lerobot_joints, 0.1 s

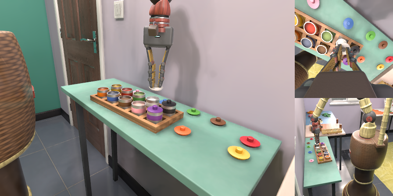R joints 20 24 38 86 -1 31 -61, 560 -196 119, 0 -1 -100, 66 -75 0, 14. Torso joints 330. Camera 184 -646 275, 56 75 -35, 81 -59 4
{"j1.pos": 20.3, "j2.pos": 24.2, "j3.pos": 38.5, "j4.pos": 86.0, "j5.pos": -0.6, "j6.pos": 31.0, "j7.pos": -61.0, "grip.pos": 10, "t1.pos": 329.8}

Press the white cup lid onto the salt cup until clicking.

{"j1.pos": 19.4, "j2.pos": 24.1, "j3.pos": 39.2, "j4.pos": 86.7, "j5.pos": 0.1, "j6.pos": 30.1, "j7.pos": -60.7, "grip.pos": 7, "t1.pos": 329.8}
